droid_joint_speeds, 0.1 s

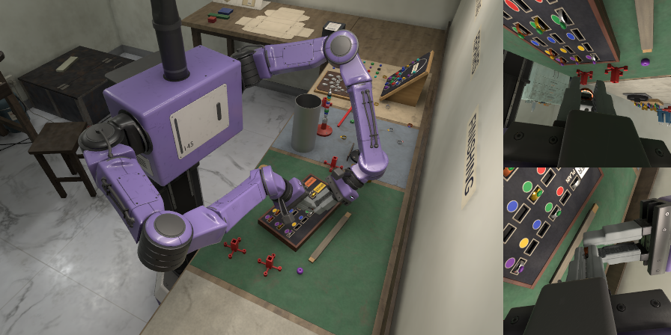R joints 86 18 70 113 -132 -52 -10, 423 131 131, 40 58 -70, 40 58 71, 5. L joints 115 32 26 92 14 -70 72, 438 152 117, -41 -58 -71, 82 -57 0, 20. Torso joints 803. Base. Camera 709 -465 930, -47 54 -70, 76 65 -1

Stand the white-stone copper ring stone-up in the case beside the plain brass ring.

[0.00, 0.00, 0.00, 0.00, 0.00, 0.00, 0.00, 1.00, 0.01, 0.00, 0.00, 0.00, 0.01, -0.01, 0.02, 0.60, 0.000, 0.000, 0.000, 0.00]
